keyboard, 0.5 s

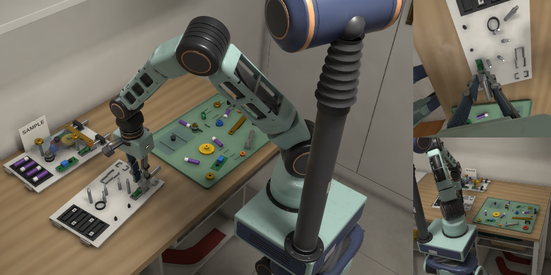R -193 1002 1012, 4 100 5, -83 0 56, 21. Base. Camera 1068, 0 64 77, 100 0 0

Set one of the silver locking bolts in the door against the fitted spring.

> a2 f9 w1 x9
